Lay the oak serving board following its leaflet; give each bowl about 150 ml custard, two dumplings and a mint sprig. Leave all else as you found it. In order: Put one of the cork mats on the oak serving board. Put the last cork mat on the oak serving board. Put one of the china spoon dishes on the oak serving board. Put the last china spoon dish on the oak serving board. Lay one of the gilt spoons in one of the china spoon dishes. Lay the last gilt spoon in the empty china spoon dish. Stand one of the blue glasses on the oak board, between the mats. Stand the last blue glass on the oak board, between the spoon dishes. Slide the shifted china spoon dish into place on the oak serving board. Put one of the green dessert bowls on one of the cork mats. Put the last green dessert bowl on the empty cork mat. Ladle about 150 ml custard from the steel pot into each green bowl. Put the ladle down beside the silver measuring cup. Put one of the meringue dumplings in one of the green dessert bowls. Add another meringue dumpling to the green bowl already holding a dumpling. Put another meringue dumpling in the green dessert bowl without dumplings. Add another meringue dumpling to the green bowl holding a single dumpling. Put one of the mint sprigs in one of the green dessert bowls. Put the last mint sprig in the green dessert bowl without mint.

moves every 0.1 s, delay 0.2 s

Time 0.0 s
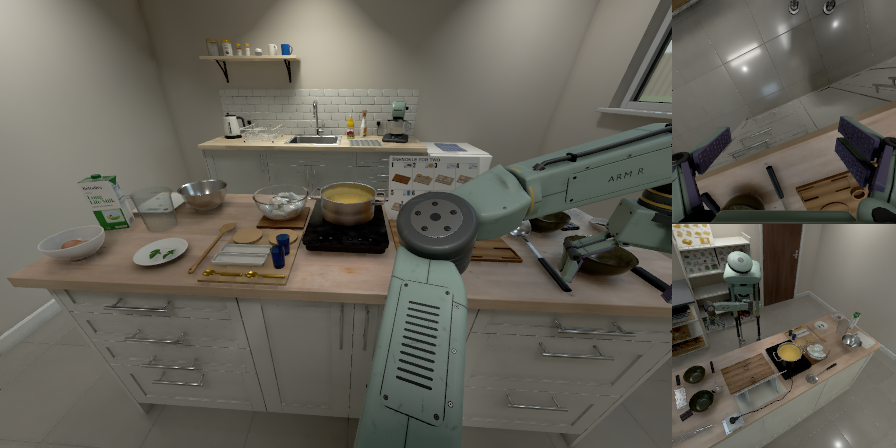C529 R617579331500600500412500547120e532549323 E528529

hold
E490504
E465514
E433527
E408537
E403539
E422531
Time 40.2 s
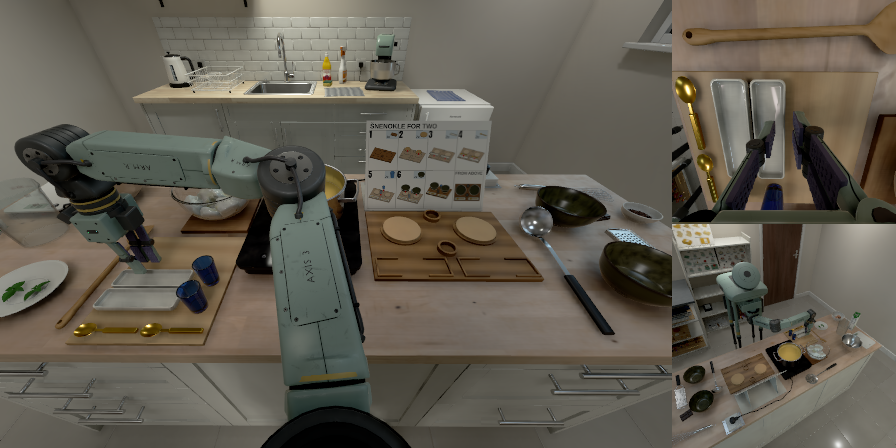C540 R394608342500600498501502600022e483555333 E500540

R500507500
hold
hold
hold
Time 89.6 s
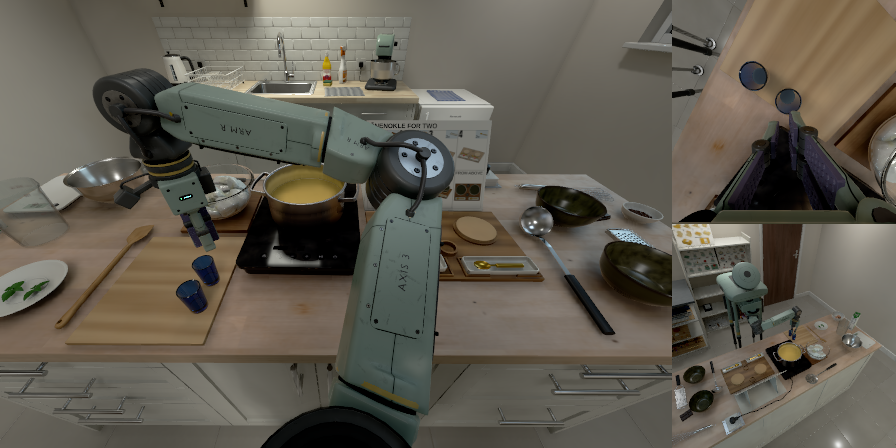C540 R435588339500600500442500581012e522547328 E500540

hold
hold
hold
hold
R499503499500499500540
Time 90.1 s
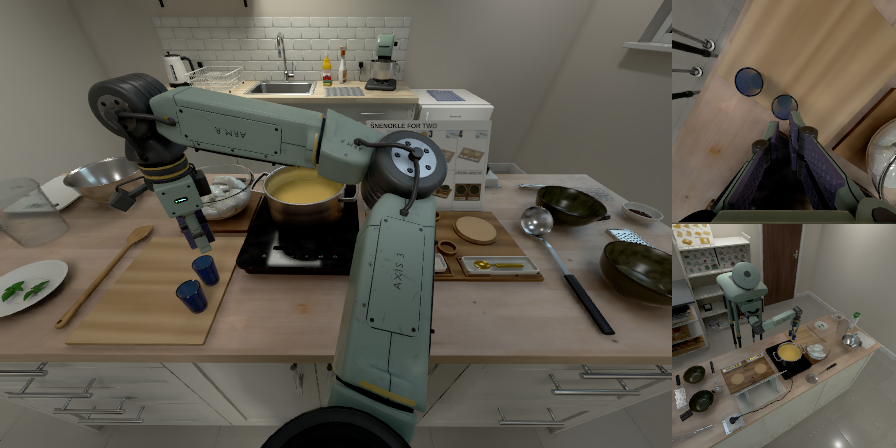C540 R434589339500600500442500581012e521548328 E500540

R497505498500499500540
R496507498500500500540
R497507498500500500540
R497507498500500500535
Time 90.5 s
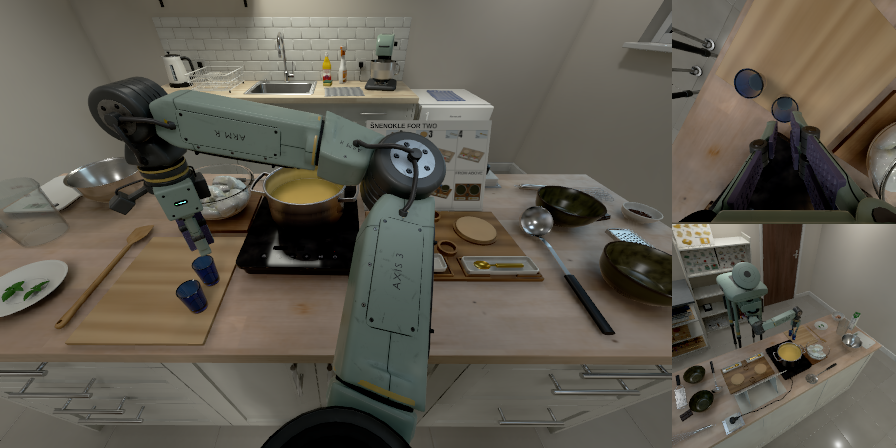C540 R433591338500600500441500581023e521548328 E500540

R497507497
R496510497
R497513497
R497517498
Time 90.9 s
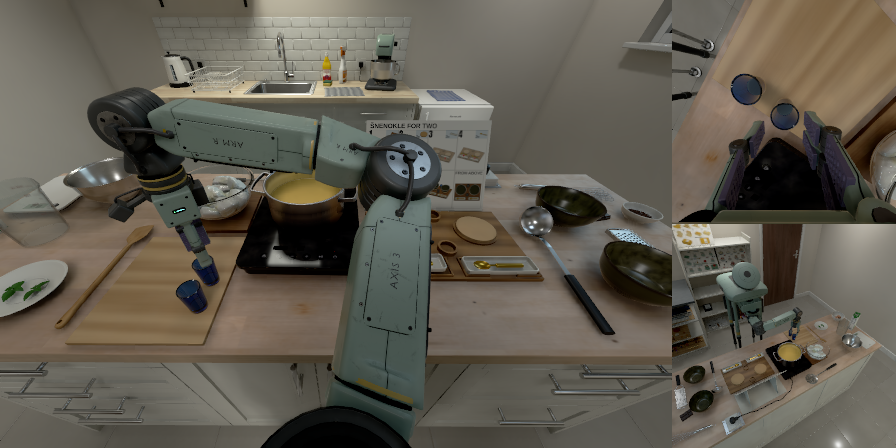C540 R432594337500600500441500581058e520550329 E500540

R498520499
R499518500
R500514500
R500509500
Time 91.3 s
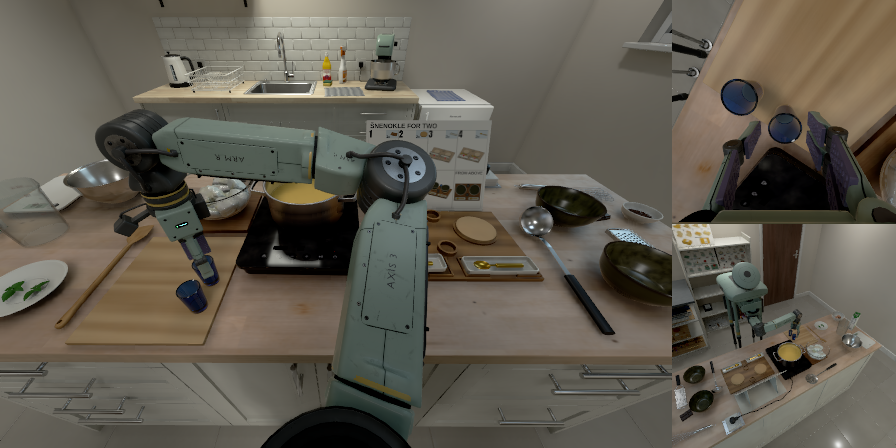C540 R431601337500600500441500581058e520553330 E500540

R501506500
hold
hold
hold
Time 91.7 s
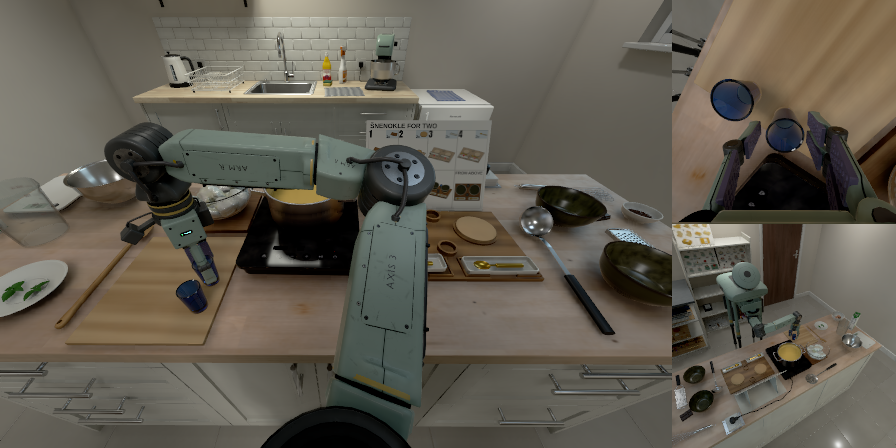C540 R431604337500600500441500581058e521554331 E500540

R500500500500500500475
hold
hold
hold
hold
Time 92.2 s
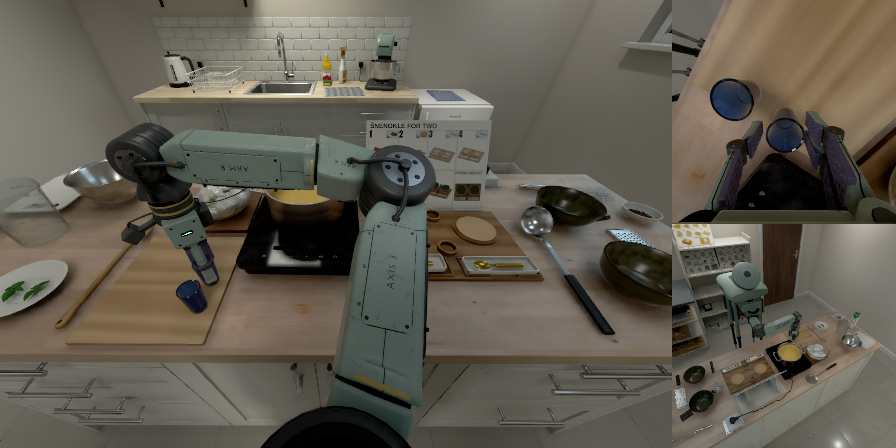C540 R431604337500600500441500581045e521554331 E500540

hold
hold
hold
R500493500
R501481500
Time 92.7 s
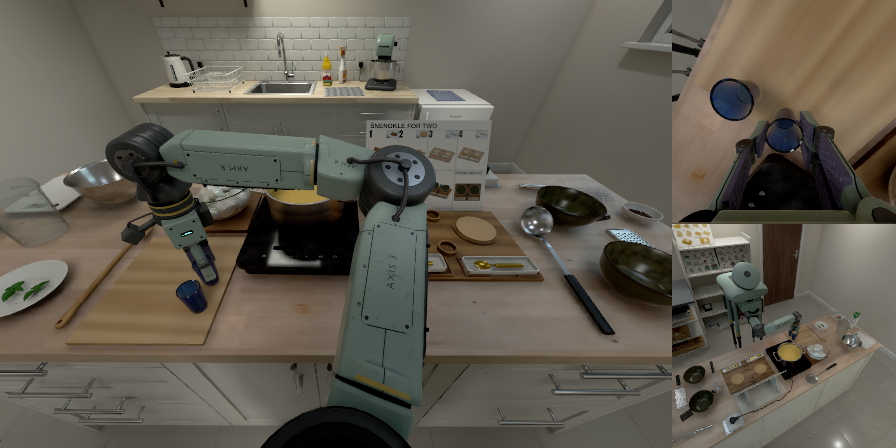C540 R431604337500600500441500581038e521554331 E500540

R507470500
R517464501
R532465503
R545474504
